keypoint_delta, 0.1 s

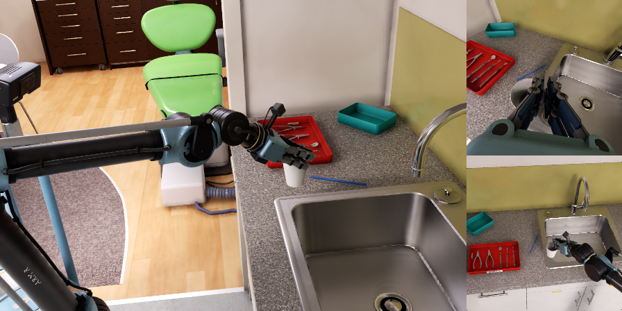R 137 600 1066, 72 58 39, 39 14 -91, 9. Camera 752, -3 48 88, 100 6 0

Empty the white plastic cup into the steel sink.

R520499453513502477505500484
